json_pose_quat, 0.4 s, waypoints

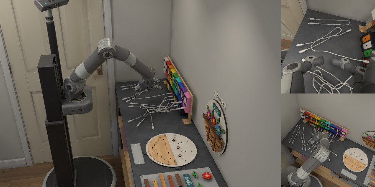R 567 162 969, 1 62 -79, 99 11 10, 21, tips 0 -23 158, 30 125 157, 0 21 160, -30 125 157. Base. Camera 215 -1890 2144, 13 85 -50, 99 -16 -1
{"arm": {"position": [0.567, 0.162, 0.969], "rotation": [0.208, -0.618, -0.716, -0.251], "gripper": 0.021, "thumb": [0.000, -0.023, 0.158], "index": [0.030, 0.125, 0.157], "middle": [0.000, 0.021, 0.160], "ring": [-0.030, 0.125, 0.157]}, "base": [0.000, 0.000, 0.000]}

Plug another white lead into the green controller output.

{"arm": {"position": [0.549, 0.153, 0.964], "rotation": [0.264, -0.419, -0.848, -0.188], "thumb": [0.000, -0.024, 0.158], "index": [0.030, 0.124, 0.156], "ring": [-0.030, 0.124, 0.156]}}
